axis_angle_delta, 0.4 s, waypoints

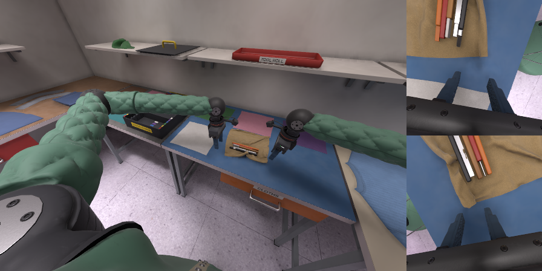R 673 -93 824, 2 14 -99, 98 -18 0, 38. L 645 173 818, -1 -14 -99, -100 4 0, 51. Base. Camera 140 35 1320, 69 31 -65, 41 -91 0

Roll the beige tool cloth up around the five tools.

right position: 0.0 0.4 -0.4; rotation: -0.60 0.07 0.80 2.7; gripper: 3.4
left position: 0.0 -0.8 -0.4; rotation: 0.57 0.20 0.80 2.7; gripper: 4.2
base: 0.0 0.0 0.0
